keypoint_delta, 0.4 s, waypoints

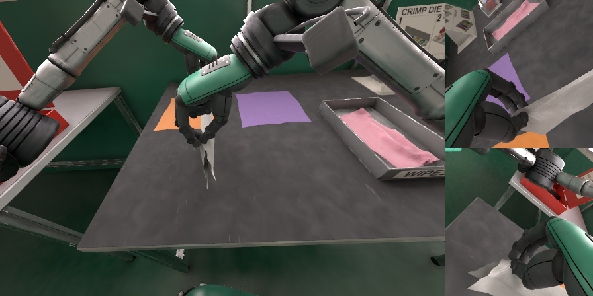R -48 177 198, -18 98 0, -98 -18 -2, 0, tips 16 46 121, 23 56 124, 6 54 123, -10 43 56, -22 41 51. L -55 178 392, -1 100 0, -100 -1 -1, 0, tips 17 -44 122, 23 -57 124, 6 -55 123, -10 -43 56, -22 -42 51. Base. Head 12 28. Camera 338, -5 72 70, 100 7 0

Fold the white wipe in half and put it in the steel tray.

Rt502511495i498493497m500495498r500500500l501500500 L500500500t501488494i498509497m500505498r500500500l501501501 B506485500
